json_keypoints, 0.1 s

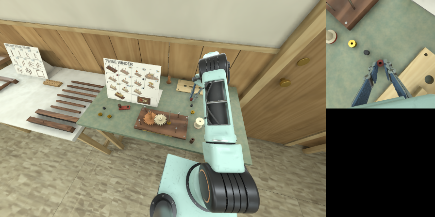R 602 82 27, -28 16 -95, 50 87 0, 22. Base. Camera -11 155 690, 55 16 -82, 27 -96 0
{"arm": {"points": [635.5, 63.0, 140.8, 591.3, 64.3, 27.3, 612.3, 100.6, 27.3]}, "base": [0.0, 0.0, 0.000]}

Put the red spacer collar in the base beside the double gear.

{"arm": {"points": [634.7, 62.9, 140.9, 596.0, 73.6, 27.4, 606.1, 91.0, 27.4]}}
